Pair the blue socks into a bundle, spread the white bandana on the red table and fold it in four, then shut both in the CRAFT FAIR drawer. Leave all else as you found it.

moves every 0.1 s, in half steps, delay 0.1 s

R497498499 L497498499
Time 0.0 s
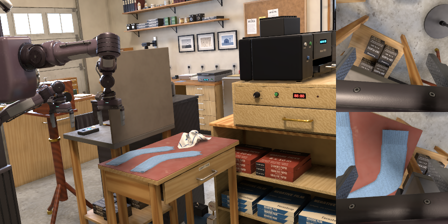C511 R423594671500600500405500533110e439498605 L350600710500600500405500533110e275576670

B499498501
B497494502
B493488504
B490482506
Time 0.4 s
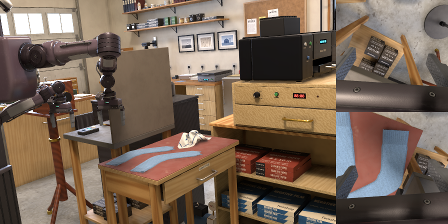C511 R424594671500600500405500532110e440499604 L350600710500600500405500532110e275576669

B487476509
B484470511
B481465512
B480460513
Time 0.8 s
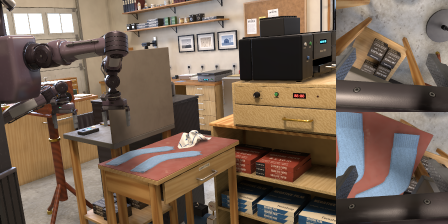C511 R431594664500600500404500529110e448498599 L357600701500600500404500529110e282576660

R499498496 B478456515
B475453517
B473450518
B473447519
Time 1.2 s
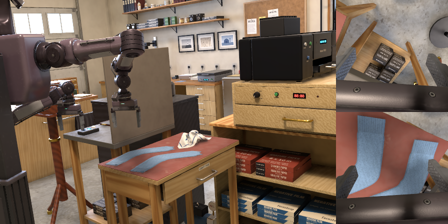C511 R445594654500600500403500525110e465498590 L369600687500600500403500525110e296576643

B472445519
B471444520
B470443520
B470443520
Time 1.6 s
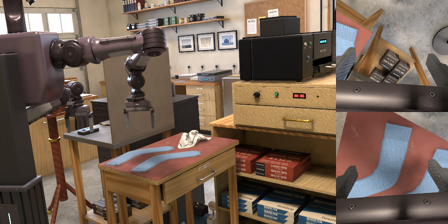C511 R463594642500600500402500519110e485498580 L385600671500600500402500519110e314576622

B471444520
B472446519
B473448518
B474450518
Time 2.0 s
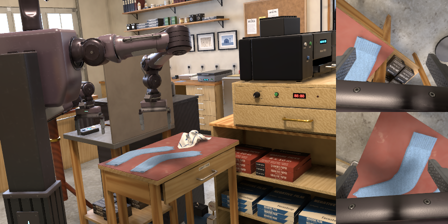C511 R481594631500600500401500513110e508498571 L401600655500600500401500513110e333576603

B475453517
B477457515
B480462513
B483467512
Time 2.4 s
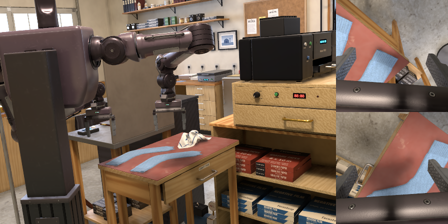C511 R496594623500600500400500508110e527499564 L416600643500600500400500508110e351576587

B485471511
B488477509
B491483506
B494489503
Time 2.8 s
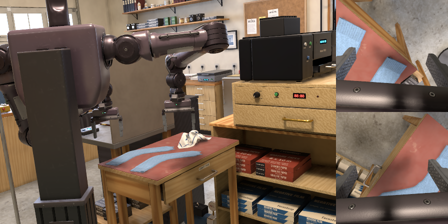C511 R505594619500600500400500505110e539499561 L424600637500600500400500505110e362576578

B497494502
B498496502
B498493504
B496486508
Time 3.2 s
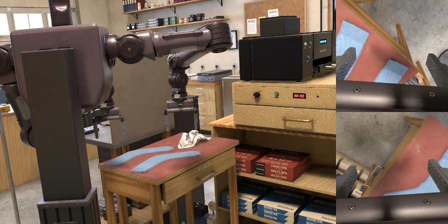C511 R507594619500600500400500504110e542499560 L426600636500600500400500504110e365576575

B493479512
B491472516
B490466519
B489461522
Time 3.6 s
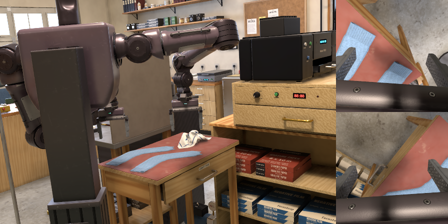C511 R514594619500600500400500500110e549498561 L432600633500600500400500500110e373576571

B487457524
B486453527
B486450529
B485448530
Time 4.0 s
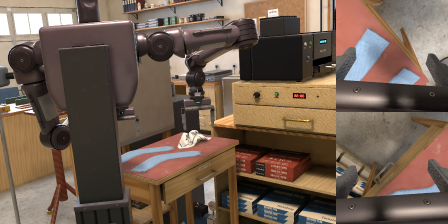C511 R527594621500600500400500492110e566498565 L445600628500600500400500492110e390576562

B484446531
B484445531
B484445531
B484446531
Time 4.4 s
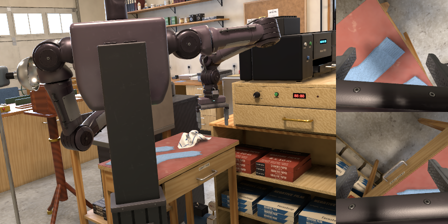C511 R544594624500600500401500483110e587498573 L461600623500600500401500483110e412576552

B485447531
B486450529
B487453527
B487457524
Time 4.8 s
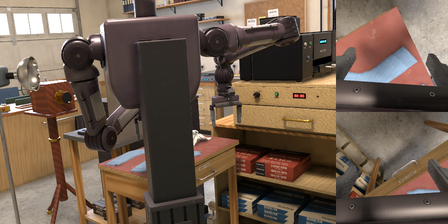C511 R559594629500600500404500474110e607499582 L476600620500600500404500474110e434576545

B488462522
B490467519
B492473516
B494479512
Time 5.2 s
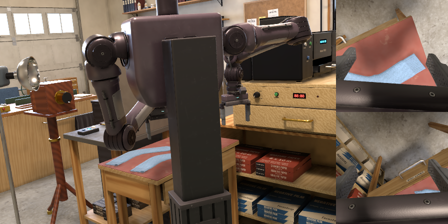C511 R569594633500600500405500468110e621499590 L487600619500600500405500468110e451576541

B496485508
B498492504
hold
hold
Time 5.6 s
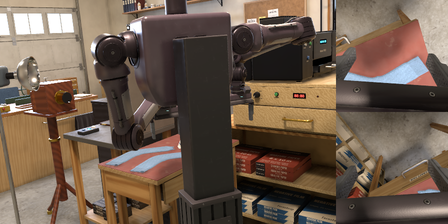C511 R572594635500600500406500466110e627499594 L491600619500600500406500465110e458576540

R486492507503496501500 L482494502503508508500
R478488521506492504500 L465490510507520519500
R462484541510488509500e496570506 L440484522513534531500
R446478556514482514500e485578516 L415478530521546541500
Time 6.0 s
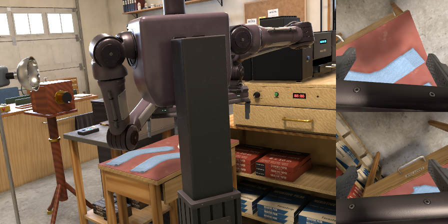C511 R568592638497600503408499462110e627504594 L485599621490599504403492476110e454576542

R430470566516478515500e478570527 L396474537529550545500
R424468568516476515500e474550535 L388472538535550545500
R425468569517476517500e472526540 L390472537540546541500
R430470566515478518500e475516537 L398472537544542533500
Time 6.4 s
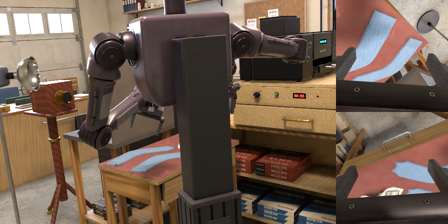C511 R553587653484598512416493446110e622518599 L462593629464587535408460506110e430572544

R449476548511484513500e480510528 L424480525533532520500
R470484530507490508500e486504520 L452488515520520510500
R480490522505492507500e490502514 L470490511517514507500
R481490519505492507500e488504515 L471490508517512505500
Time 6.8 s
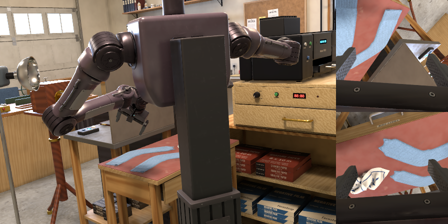C511 R543582663473595516424490436110e618520605 L448590635463571561418445514110e402556542

R477488519505492507500e488504515 L467490510515512505500
R475488520505492507500e488504515 L467492510515512505500
R471488521504490505500e485506518 L462492512515514505500
R466486525504482505500e474508528 L456488514513520502500e458386507
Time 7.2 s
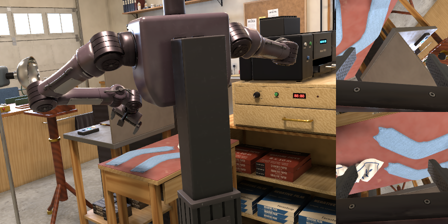C511 R538580668467593517429488431110e616520608 L441588637467561572421440515110e389536547

R461484527504476505500e468506535 L452486515513526500500e465414472
R458484524503472503500e464498541 L453484512509532501500e472444453
R458486513499462498500e456488550 L468480512497538503500e477456447
R460486506499454492500e446480556 L482482509482544502500e483460457
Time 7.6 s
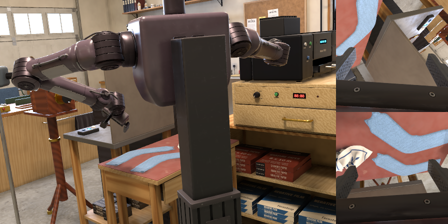C511 R529578674462592512444487418110e610520614 L431584641482555581427437527110e381516543

R458488502500446487500e436468559 L490482508472548504500e490460478
R453490498498434484500e421450564 L494480506460556508500e498456507
R447488496501424480500e407428565 L498478505452562513500e507454542
R447486496507418478500e399418557 L498476505449562516500e519452576
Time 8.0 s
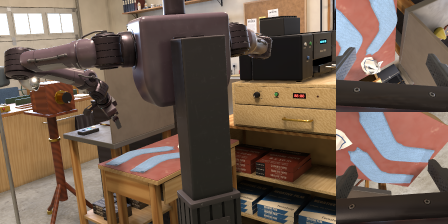C511 R519575674470595495486490402110e596513627 L429580643510574567448446567110e378507537

R449484495510418480500e396420542 L499474504448562521500e531448599
R450486492512418481500e398420528 L502474506450560526500e553440619
R450486492515420484500e403418514 L504474505454556531500e573432625
R453488494517424488500e413420501 L504474505459550534500e589436619
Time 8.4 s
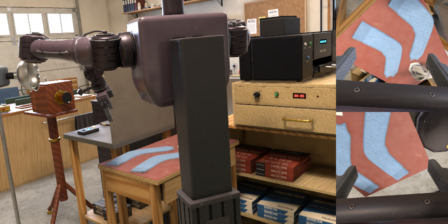C511 R507573673491599490546495411110e575495636 L428575645518595527494474596110e384495556

R461490493516432490500e425432493 L506476504465542532500e597440603
R475492494512450493500e450460492 L505482502475530524500e584450574
R483494495509470497500e471484498 L503488501486518515500e563468545
R492498495504486501500 L499496498495508508500e534486524
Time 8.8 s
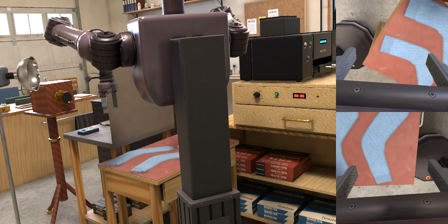C511 R499571673500600499580499440110e561480635 L428571647502600501524498597110e402482576

hold
L499500498
hold
hold
